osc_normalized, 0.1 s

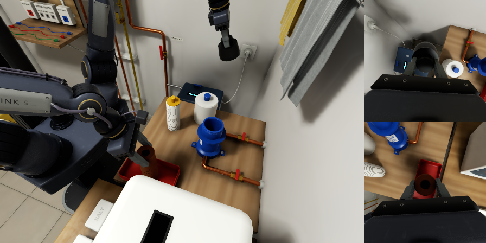R 428 -33 142, 39 18 -90, 42 -91 0, 53. L 497 465 288, 32 19 -93, 28 -95 -10, 43. Camera 641 -250 615, -27 60 -75, 90 43 2

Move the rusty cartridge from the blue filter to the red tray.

[0.000, 0.000, 0.000, 0.000, 0.000, 0.000, -0.27, 0.000, 0.000, 0.000, 0.000, 0.000, 0.000, 0.46]
